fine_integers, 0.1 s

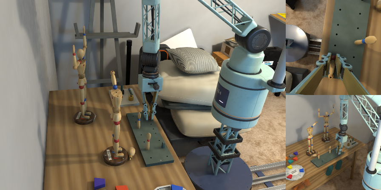R 575 -13 46, 0 13 -99, 100 0 0, 18. Camera 1000 1130 889, -27 -82 -50, -96 28 7
57498,-1341,4637,-21548,-21499,-1351,1781

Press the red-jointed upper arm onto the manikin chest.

57515,-1301,6870,-21814,-21314,-1364,0
